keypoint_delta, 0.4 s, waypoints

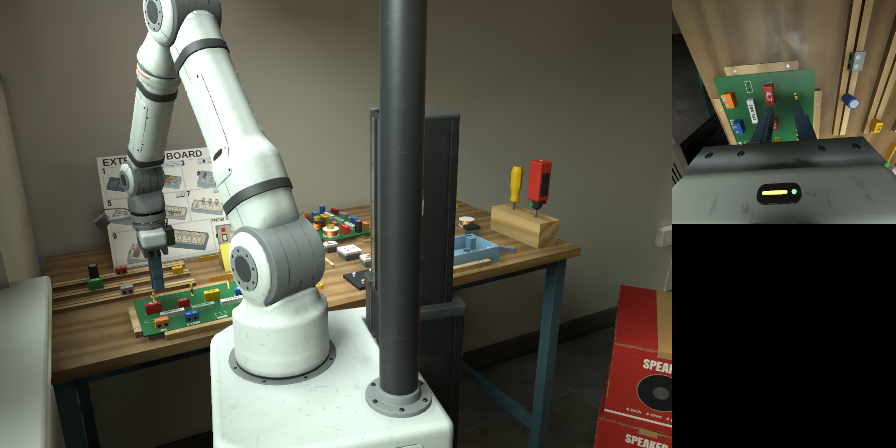R -386 471 1081, 1 100 -1, -43 1 90, 29. Base. Camera 544, -1 31 95, 100 2 0

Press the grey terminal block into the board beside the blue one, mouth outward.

R406511574502499495498499504
